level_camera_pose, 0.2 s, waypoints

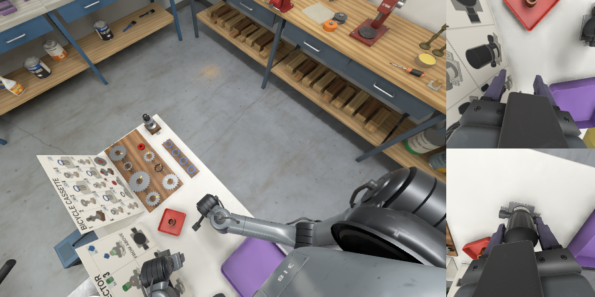R -55 927 84, 0 100 0, 91 0 -42, 64. L -194 849 -110, 0 100 0, 94 0 34, 60. Base. Camera 1807, 0 92 40, 100 0 0
R486732271500600500591500458064 L451712222500600500594500534060 B500500500

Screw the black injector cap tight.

R486731271500600500597500476064
